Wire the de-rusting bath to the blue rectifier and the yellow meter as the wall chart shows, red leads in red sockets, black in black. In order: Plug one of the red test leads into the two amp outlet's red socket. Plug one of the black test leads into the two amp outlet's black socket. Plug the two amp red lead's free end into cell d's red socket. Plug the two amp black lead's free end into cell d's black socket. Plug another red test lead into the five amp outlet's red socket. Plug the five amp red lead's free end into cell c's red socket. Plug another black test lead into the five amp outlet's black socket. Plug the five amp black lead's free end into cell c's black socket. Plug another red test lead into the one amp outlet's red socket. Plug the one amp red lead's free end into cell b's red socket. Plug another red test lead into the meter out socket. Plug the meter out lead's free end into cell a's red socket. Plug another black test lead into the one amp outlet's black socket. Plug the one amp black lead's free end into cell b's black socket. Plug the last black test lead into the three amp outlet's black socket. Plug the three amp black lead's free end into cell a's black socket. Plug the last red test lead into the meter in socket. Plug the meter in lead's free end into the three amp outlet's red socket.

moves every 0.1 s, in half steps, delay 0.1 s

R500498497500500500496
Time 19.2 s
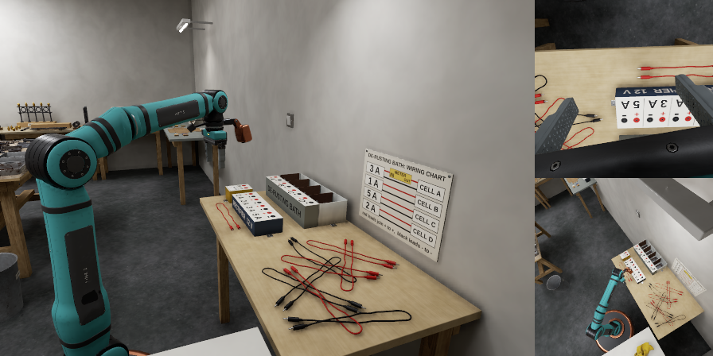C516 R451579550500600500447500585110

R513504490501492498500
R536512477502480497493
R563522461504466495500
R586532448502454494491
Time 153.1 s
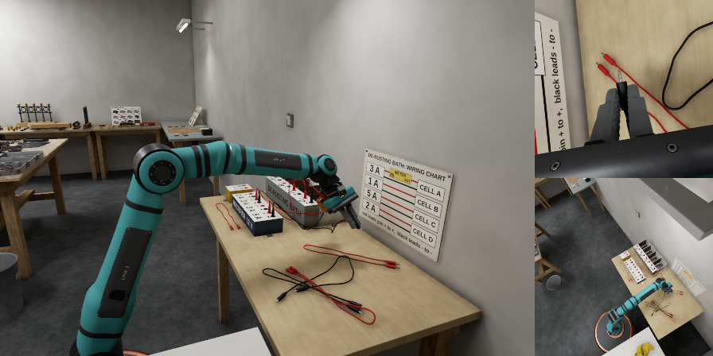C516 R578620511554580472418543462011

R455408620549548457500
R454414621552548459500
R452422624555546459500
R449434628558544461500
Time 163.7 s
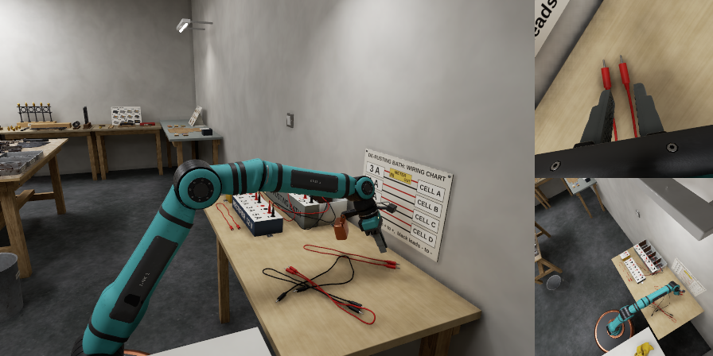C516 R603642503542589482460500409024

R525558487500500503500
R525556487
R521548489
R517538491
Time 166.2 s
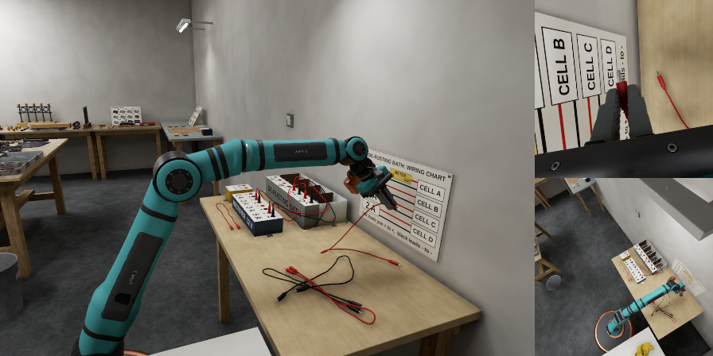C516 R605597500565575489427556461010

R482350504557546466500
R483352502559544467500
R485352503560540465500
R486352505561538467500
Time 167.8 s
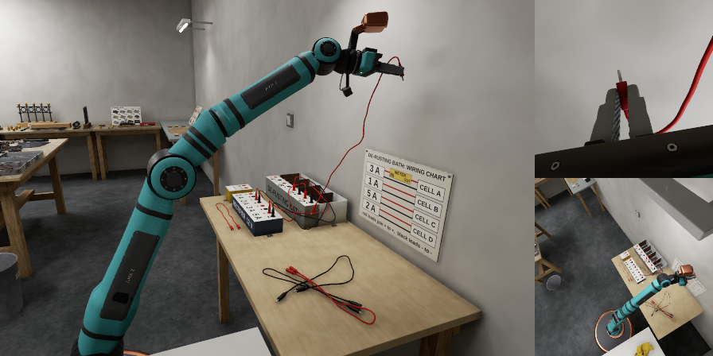C516 R599492502599514501498511599010

R498466499517502491500
R498486499
hold
hold
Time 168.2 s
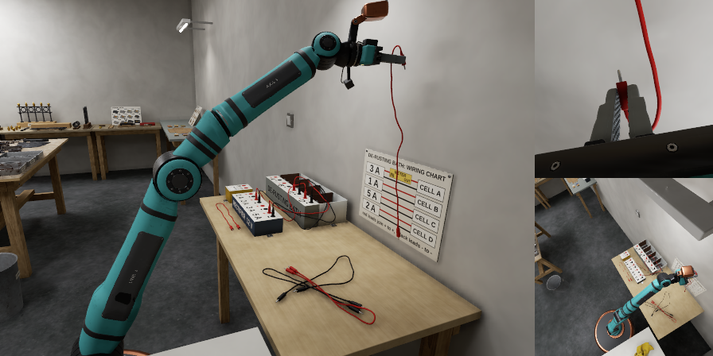C516 R599486502600509501499500600010

hold
hold
hold
hold
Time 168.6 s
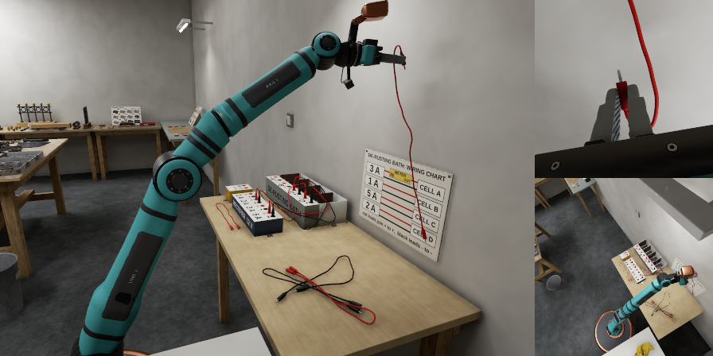C516 R599486502600509501499500600010

hold
hold
hold
hold
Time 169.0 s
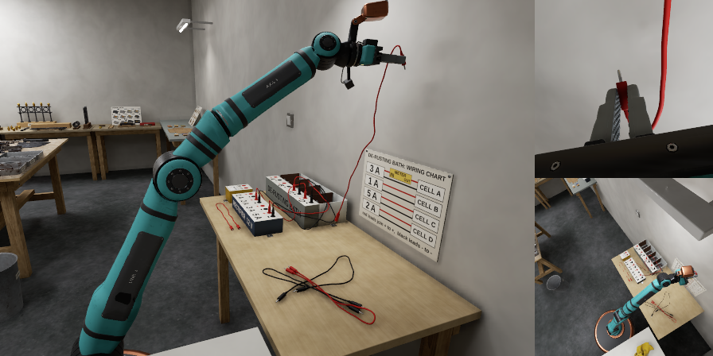C516 R599486502600509501499500600010

hold
hold
hold
hold
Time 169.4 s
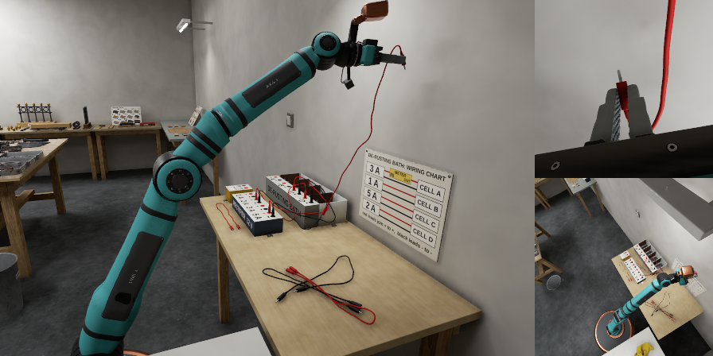C516 R599486502600509501499500600010

hold
hold
hold
hold
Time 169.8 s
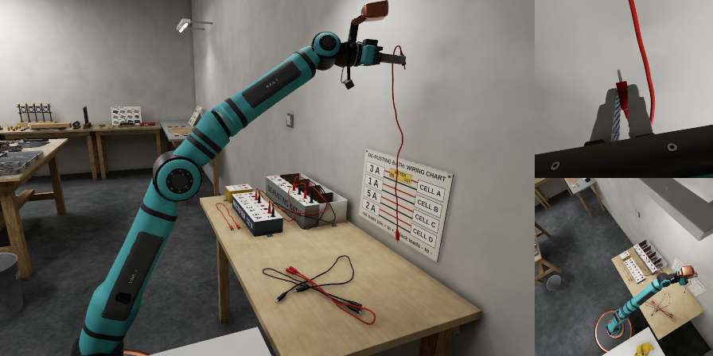C516 R599486502600509501499500600010

hold
hold
R475504509499500504500
R457512517501500508500
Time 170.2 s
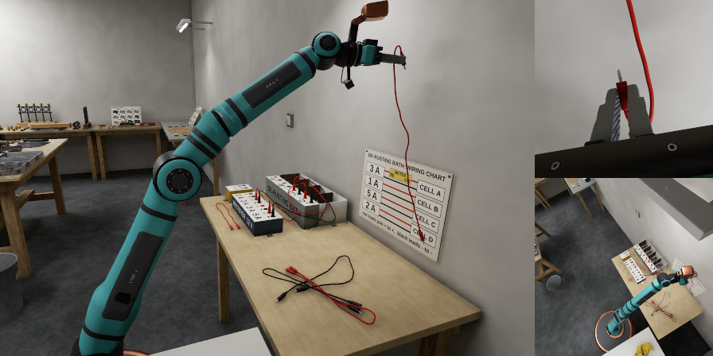C516 R598486502600510501499500600010

R439516523501500511500
R436518527500500513500
R440520529499500514500
R439518526499500514500
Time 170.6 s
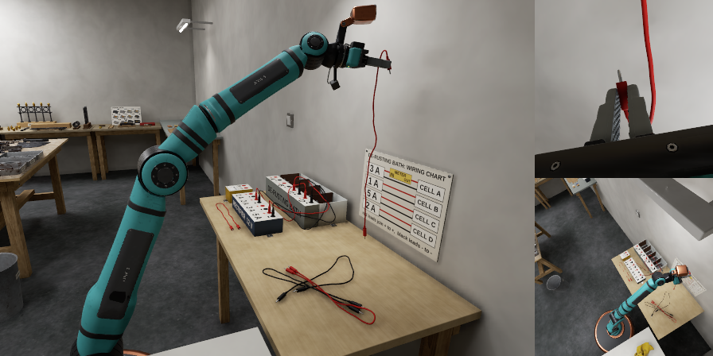C516 R589489506599516501499500600010

R438520528500498513500
R435520528501498511500
R434524533500500513500
R433530541500500513500
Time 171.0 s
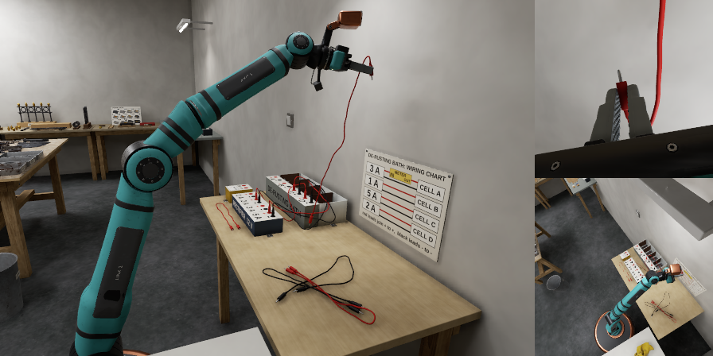C516 R577494512597524501499499600010

R431540553499500514500
R427548562501498516500
R427562578502498517500
R430572590503496515500
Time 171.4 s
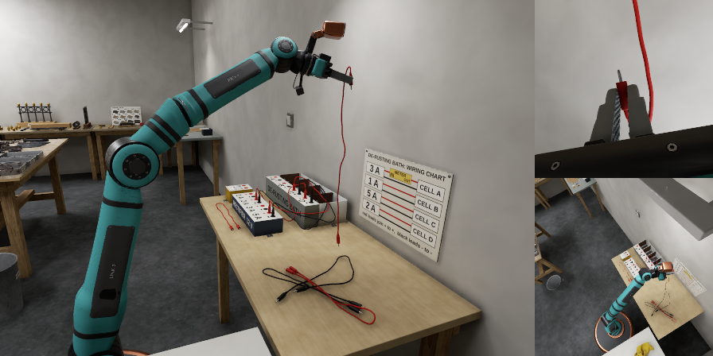C516 R565502522595532502499500600010

R434582601502496514500
R435586607500498513500
R435588609500498513500
R437590611501498511500
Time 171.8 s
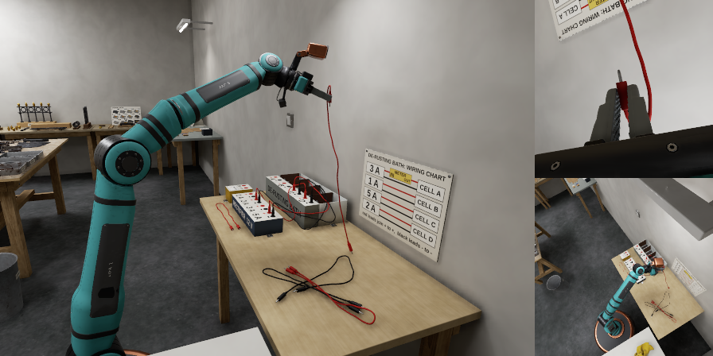C516 R553518541592540503497498600010

R438590609501498511500
R439588607500498510500
R439588607500498510500
R439588607499500507500
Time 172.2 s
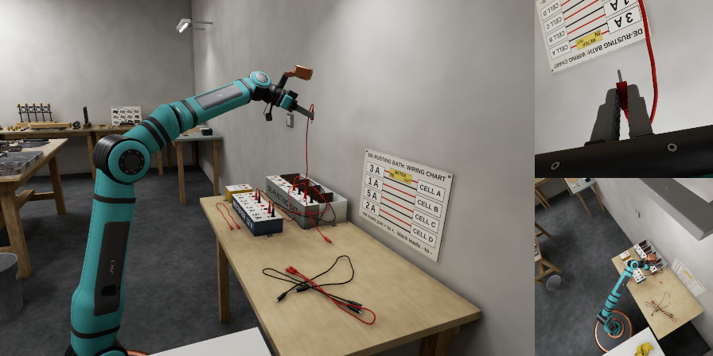C516 R541535562589546504496498600010

R438588606501500506500
R439586607499500504500
R439586607499500504500
R439586607
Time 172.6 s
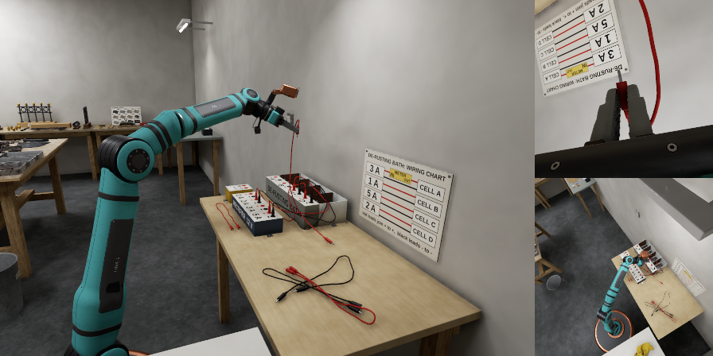C516 R530552583587549504497498600010

R441586606500502503500
R439586605
R439586605500502500500
R437586603
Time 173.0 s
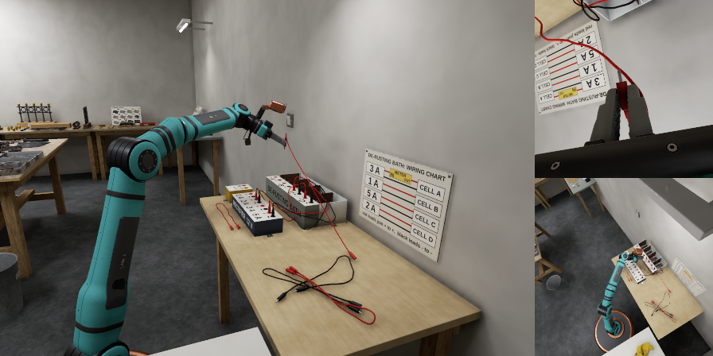C516 R517571606587550502498499600010

R433586600500502497500
R426586595500502497500
R419586589500502497500
R412588581500502497500
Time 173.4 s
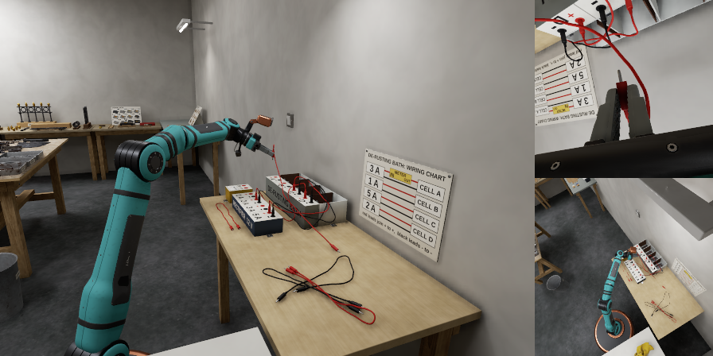C516 R506586623588548501499499600010

R406588572499500494500
R403590564
R412594551498498496500
R430600542500498497500
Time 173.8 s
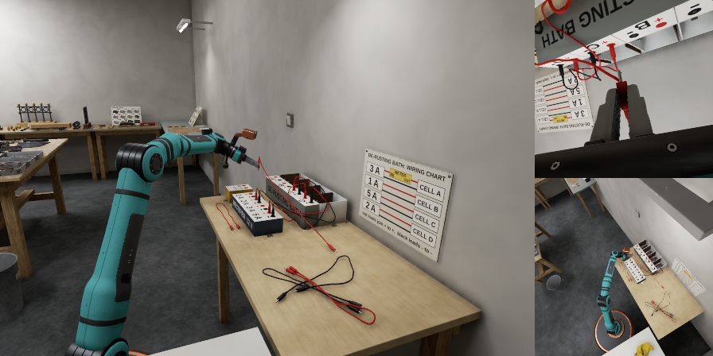C516 R488603637589545501500500600010

R456602524500500497500
R476596512
R490580503500500500500
R496556499
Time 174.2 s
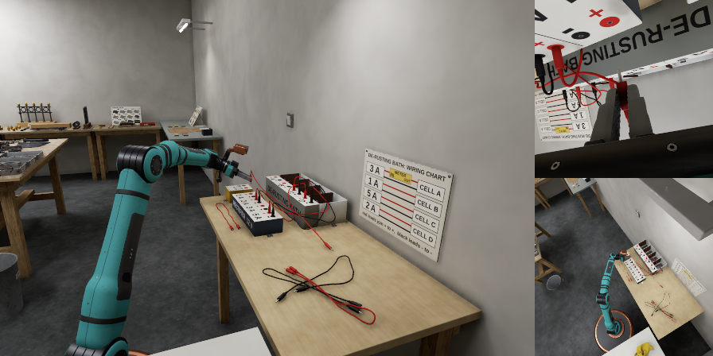C516 R480624642590544501499500600010

R497530498
hold
R500500497
hold
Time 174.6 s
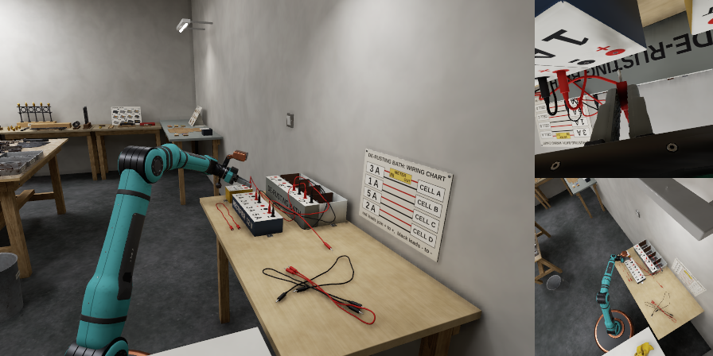C516 R480628642590544501499500600010

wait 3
R501494496
hold
hold
R501496496
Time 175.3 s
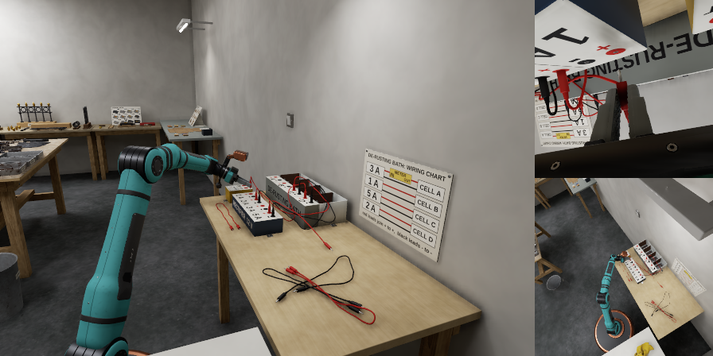C516 R480628641590544501499500600010

hold
hold
R500506500
R502514501501500498500
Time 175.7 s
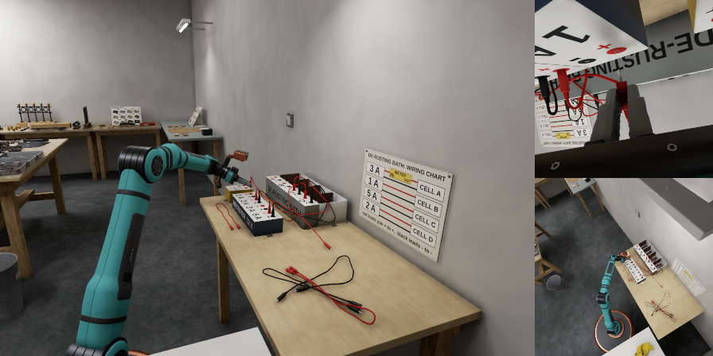C516 R481628641590544501499500600010

R502518501
R501516498
R500512497
R500510497
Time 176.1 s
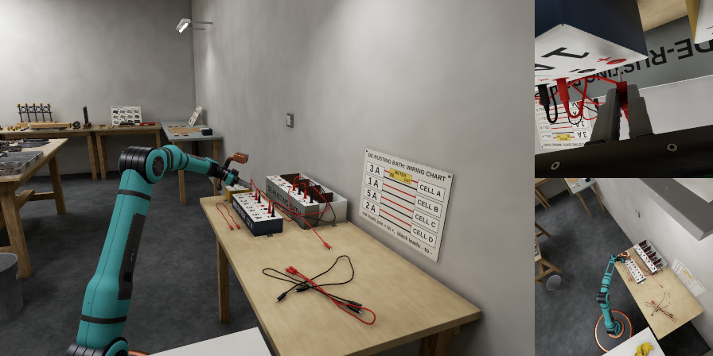C516 R481631642590543501499500600010

R498508499
R498506499
hold
hold
